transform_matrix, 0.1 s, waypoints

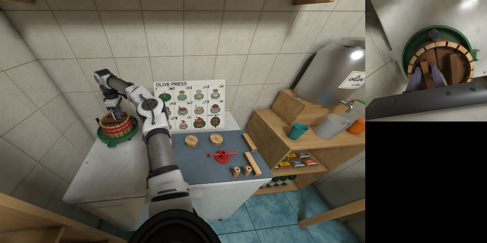R 867 274 108, 0 1 -100, -100 4 0, 26. Base. Head -8 41. Camera 254 -12 548, 75 -11 -65, -14 -99 0
matrix: -0.036 -0.999 0.001 0.867 -0.999 0.036 0.006 0.274 -0.006 -0.001 -1.000 0.108; gripper: 0.026
base: 0.000 0.000 0.000
head: -0.140 0.714

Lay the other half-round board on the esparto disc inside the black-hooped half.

matrix: -0.045 -0.999 -0.003 0.867 -0.999 0.045 -0.004 0.274 0.004 0.003 -1.000 0.109; gripper: 0.031
